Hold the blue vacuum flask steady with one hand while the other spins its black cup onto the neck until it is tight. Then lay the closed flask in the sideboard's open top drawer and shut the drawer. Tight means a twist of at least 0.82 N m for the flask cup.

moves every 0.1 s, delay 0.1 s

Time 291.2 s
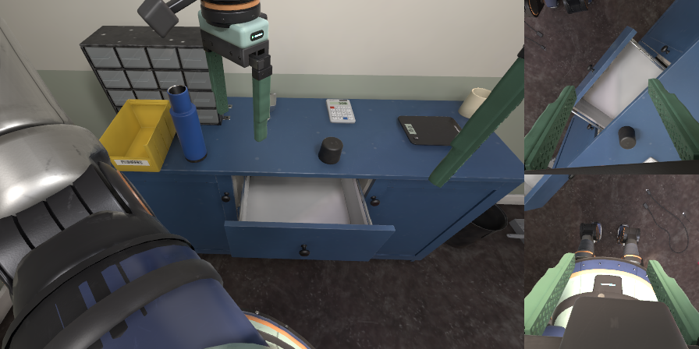C549 R542540274500600499568499427080e580491215 L490561328500600500432500573080e420510324

hold
L501500500
L503501500499499498500
L508502500496496494500
L513503501493494491500e495508502
L519504502491491488500e494510502
L525503503489488484500e492515504
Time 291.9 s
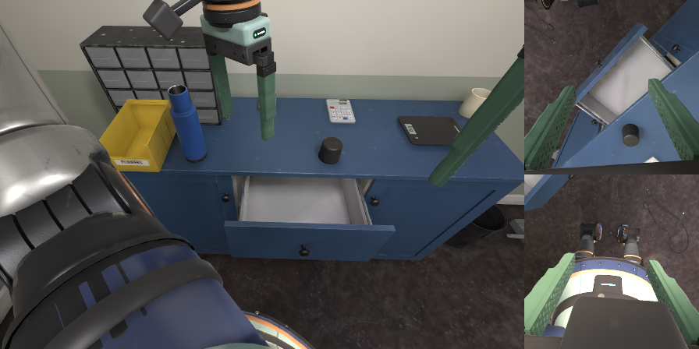C549 R542539274500600499568499427080e581491215 L493561328507600495429509569080e419512325

L530501505487486481500e491520506
L534499509484484478500e491523506
L538496514481480476500e491528507
L539493520479478475500e492530507
L540492527478476475500e494533508
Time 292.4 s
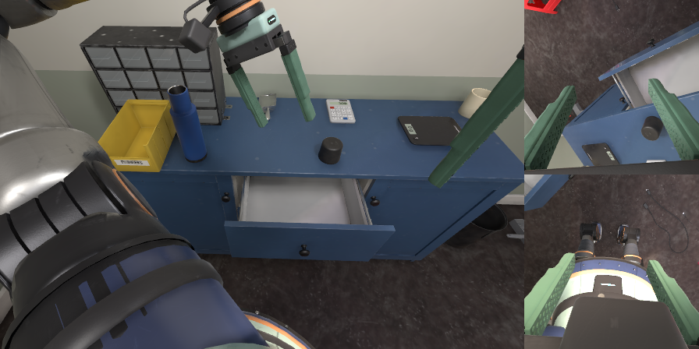C549 R542540274500600499568499427080e581491215 L510562332546586476424552539080e415523328

L539491535475473474500e496536508
L537492543473471474500e498540508
L534495551472470475500e500541508
L530502557470469476500e505540509
L525512561469469478500e509539508
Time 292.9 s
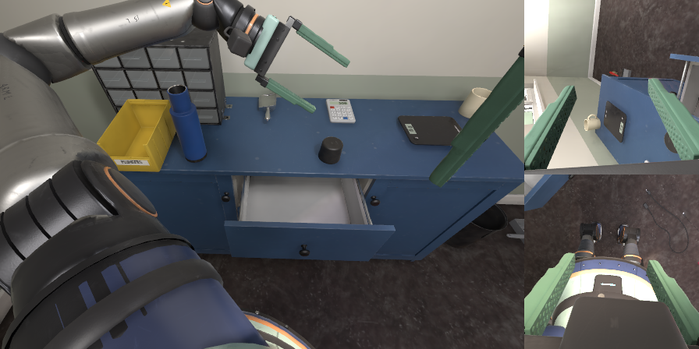C549 R542539274500600499568499427080e581491215 L530558351589542481454584472080e413542332

L520524562468470481500e512540507
L518534561468469483500e516538507
L515545555470470487500e518535506
L511554547471472490500
L510563538471473492500
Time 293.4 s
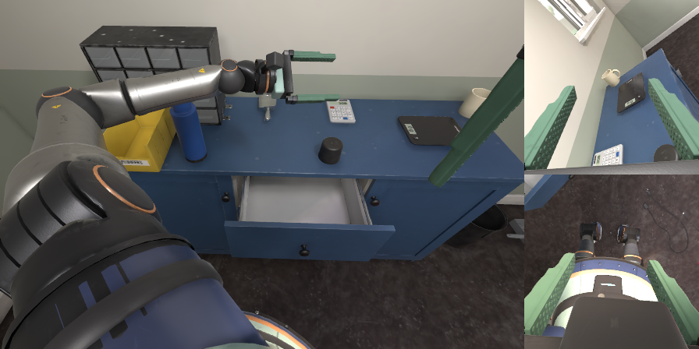C549 R542540274500600499568499427080e580491215 L542573383597510521512556418080e421563336

L508566528474474495500
L507567518477476497500
L506564509480478499500
L505562502483480501500e525520501
L503555498486483502500e524514502
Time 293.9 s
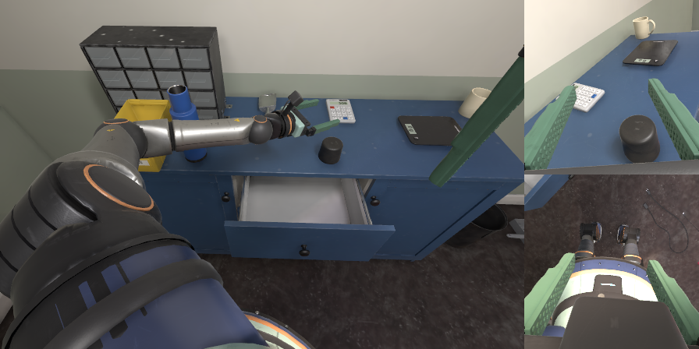C549 R542539274500600499568499427080e580491215 L547607396580520557555513418080e434579337

L502548495488485503500e522512501
L501540492490487503500e519511500
L501533491493490503500e517509499
L500526492495492503500e514507499
L499518494496494502500e510504500
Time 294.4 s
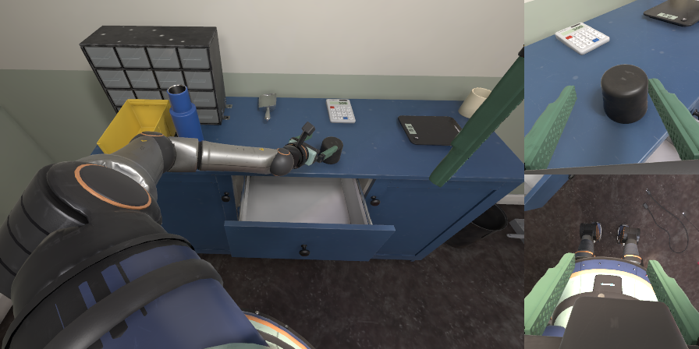C549 R542539274500600499568499427080e580491215 L548632393562536570575500433080e445586337

L500511496497496502500
L500506498
L500502499
hold
hold
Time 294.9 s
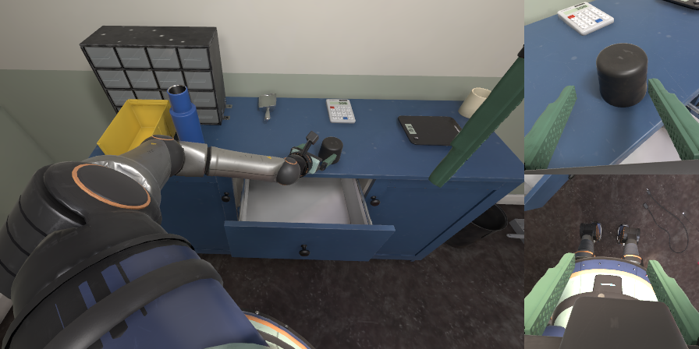C549 R542539274500600499568499427080e580491215 L548638391556541572579500438080e448587337

L505500500
L510502501
L516505506
L520509513
L520512520
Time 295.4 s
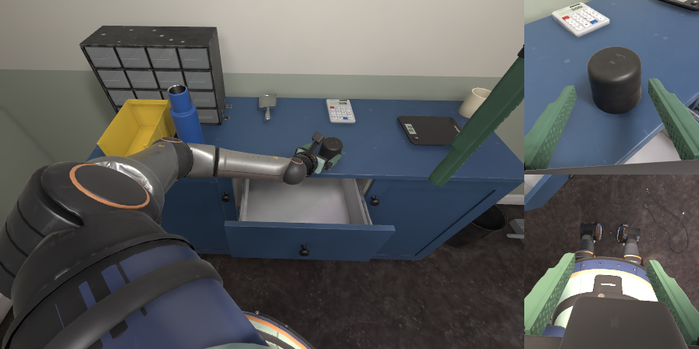C549 R542539274500600499568499427080e580491215 L553639393556541572579500438080e452589337

L520513523
L517511522
L514509519500500499500
L509506512
L504504505500500500460
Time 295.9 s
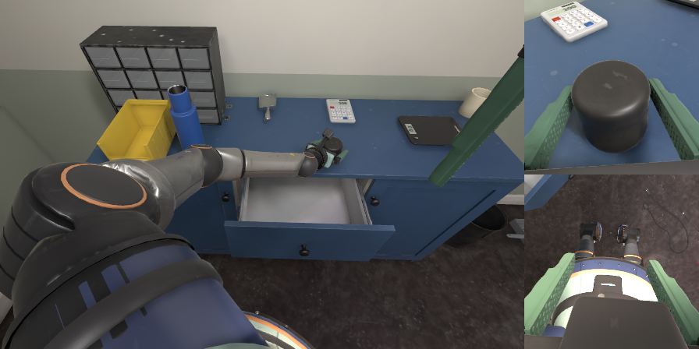C549 R542539274500600499568499427080e580491215 L562645403556541572579500438080e467592335

L502502503500500500460
L501501502500500500460
L500501501500499500490
L500501500500500500490
L500501500500500500490
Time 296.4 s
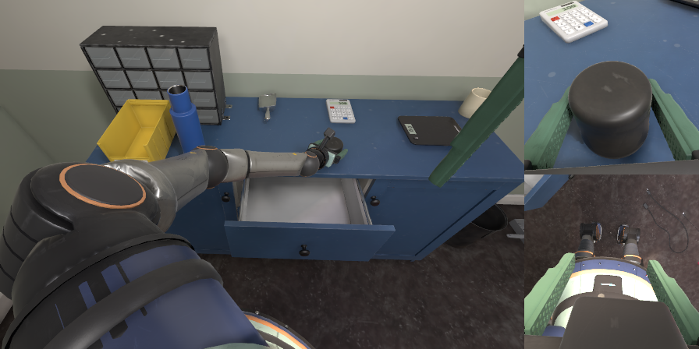C549 R542539274500600499568499427080e580491215 L563646405556541572579500438073e470592334

hold
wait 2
L500495500
L499488500
L496478501500499500500
L490471500500497500500
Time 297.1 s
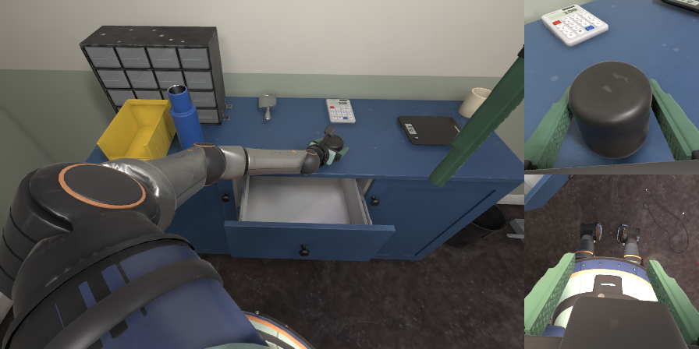C549 R542539274500600499568499427080e580491215 L563642405556541572579500439073e469591335

L480466500500493500500
L472464501500490500500
L463466502500487500500
L456468502500485500500
L453470502500483500500
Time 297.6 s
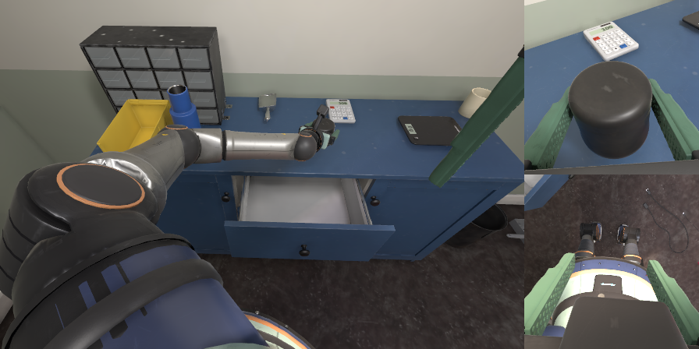C549 R542539274500600499568499427080e580491215 L548625405543541581588500453073e456584340

L452469502500483500500
L453470501500483500500
L453470501500483500500
L452470501500483500500
L452470501500483500500
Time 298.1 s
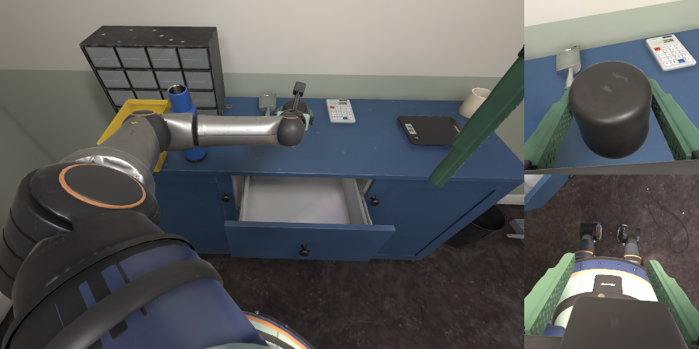C549 R542539274500600499568499427080e580491215 L523608406517541590598500482073e443576342

L452469501500483500500
L452469501500482500500
L452469500500482500500
L452469500500483500500
L452469500500483500500
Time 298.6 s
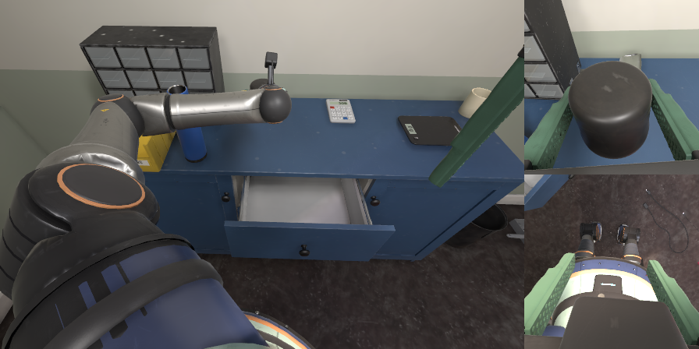C549 R542539274500600499568499427080e580491215 L497592406488541590599500513073e434568342

L453470499500483500500
L458473499500485500500
L465478499500488501500
L476484499500491501500
L485490499501494500500
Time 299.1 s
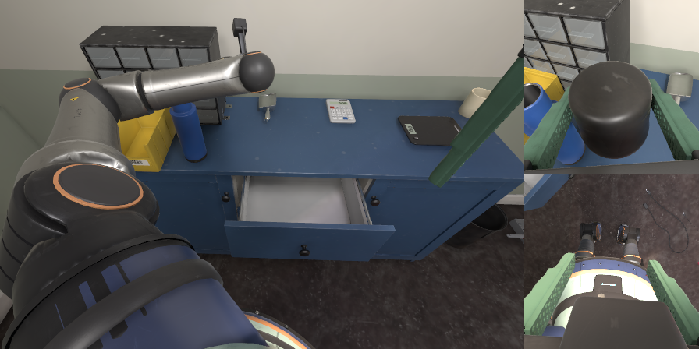C549 R542539274500600499568499427080e580491215 L475578406465541584592500538073e427560340

L493496500
L498499500500499500500
hold
hold
L495500501
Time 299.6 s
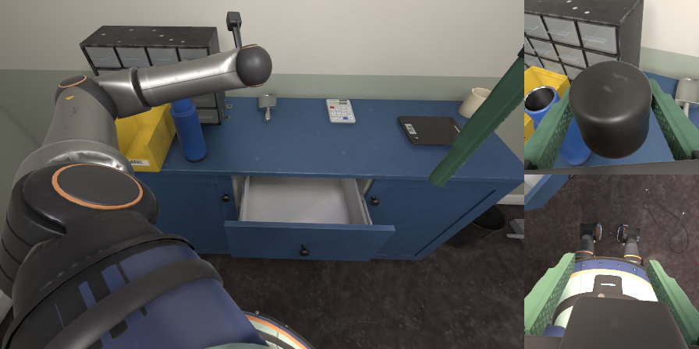C549 R542539274500600499568499427080e580491215 L472576406462541583591500542073e426559340

L489500501
L479499501
L470499502
L461499502
L457500502
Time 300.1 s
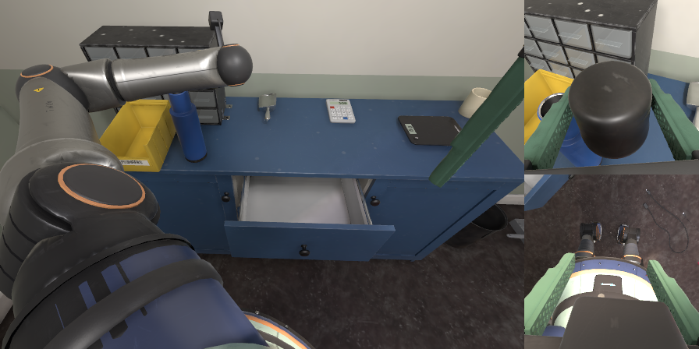C549 R542539274500600499568499427080e580491215 L462576407462541583591500542073e418552336

L456501502
L460503502
L468507502e487479481
L478513502
L488519501
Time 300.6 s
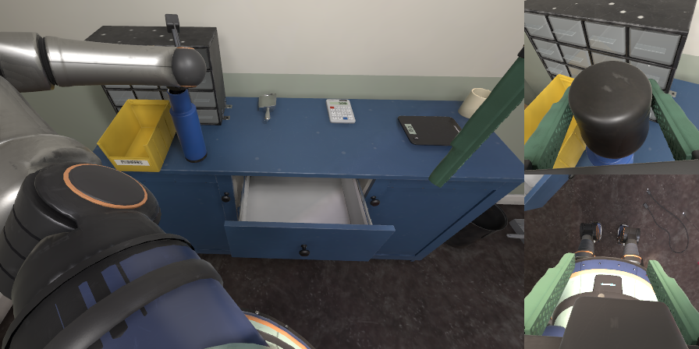C549 R542539274500600499568499427080e581491215 L442578408462541583591500542073e406534323

L495524500
L499527500
L500526501
L500521500
L500516500
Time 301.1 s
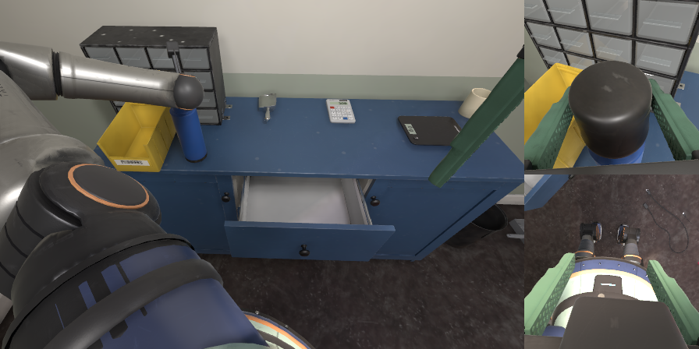C549 R542540274500600499568499427080e581491215 L439591409462541583591500541073e406536324

L500510500
L500505500
hold
hold
hold
L500500500501500500510
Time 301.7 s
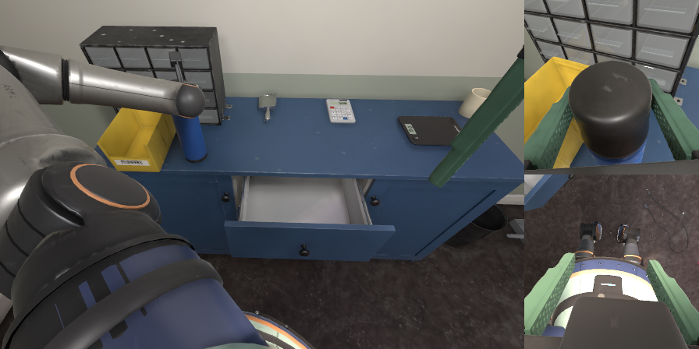C549 R542540274500600499568499427080e581491215 L439595408462541583591500541073e407537326

L500502500
L500506500502500501500
L500510500504500502500
L500518499506500503500
L500527499508500504500
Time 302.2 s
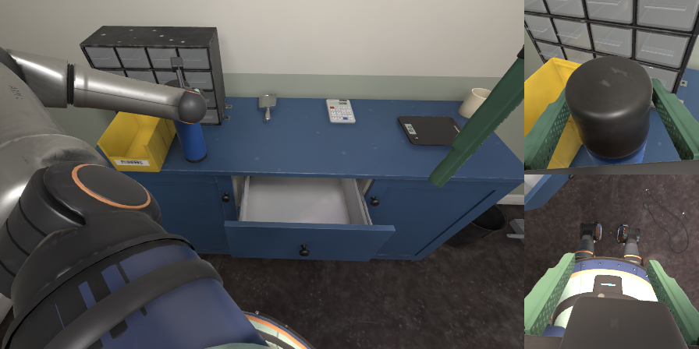C549 R542540274500600499568499427080e580491215 L439597409462538584591500541080e408539327

L500535499509499505500
L500539500509499504500
L500537500507500503500
L500532500505500502500
L500522500
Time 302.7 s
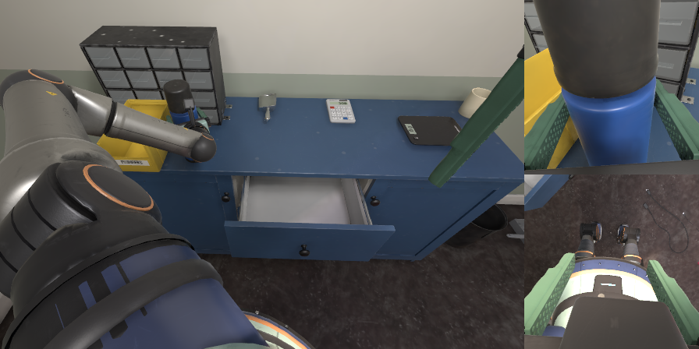C549 R542540274500600499568499427080e580491215 L439615408459522589591500542080e415554333

L500513500501500501460
L500506500501500501460
L500503500500500500460
L501502500499500500490
L501502500499500500490
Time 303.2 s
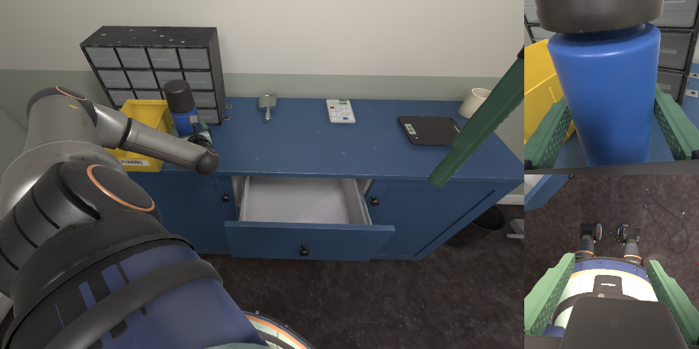C549 R542540274500600499568499427080e580491215 L439622408459518589591500542072e417560334

L500502500499500500490
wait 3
L500499499
L501495499
L503489496500501500500
L507483491
L515481484501503500500
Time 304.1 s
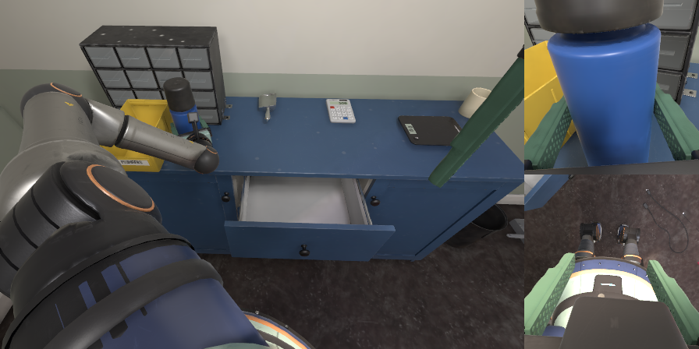C549 R542540274500600499568499427080e581491215 L440619406460519589591500541072e416558334

L524482480501506500500
L534486477501509501500
L541490474502512501500
L546493473502514501500
L548494474502515501500
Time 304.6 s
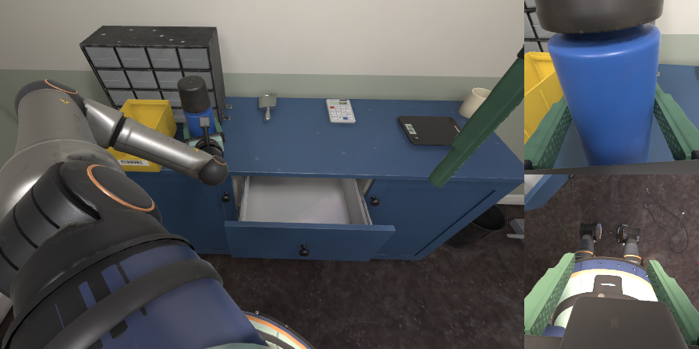C549 R542540274500600499568499427080e580491215 L457612394474517595596500526072e416557334

L549494474502515501500
L549493474502515500500
L549493473501515500500
R500500500 L549493473501515501500e515517504
R501501504500498500500 L549494473502515501500e517518505
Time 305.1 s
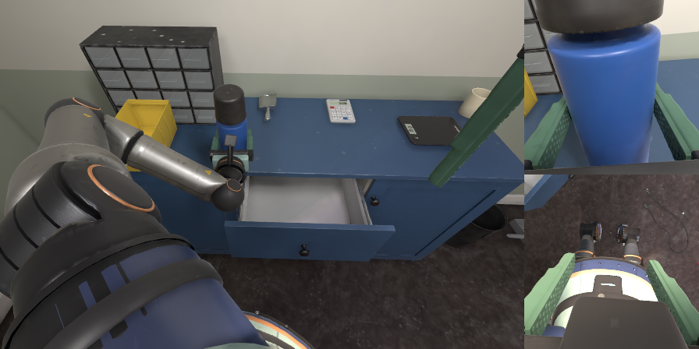C549 R542540274500600499568499427080e580491215 L483609379501514599600501499072e420565335

R503503509501495499500 L549494473502515500500e518519504
R504505516502492499500 L549494473501515500500
R505506523502488499500 L549494472502515501500
R507508531502485498500 L549494471502515501500
R509509536503483498500 L549494472501515500500
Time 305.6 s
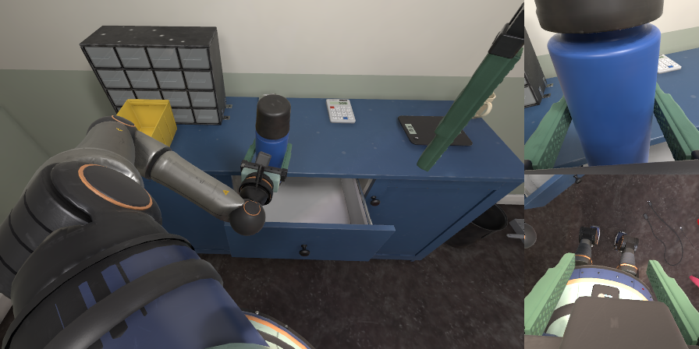C549 R544542282502600501578500438080e580494220 L509605364528510596596503472072e430576337

R509510537503482498500 L549494472501515500500
R509510537503481497500e493511523 L549494471502516501500
R509510537504482497500e492510521 L547494471502515501500
R508510537504482498500e492512521 L547493471501515500500
R509510537504481498500 L548494470501515501500
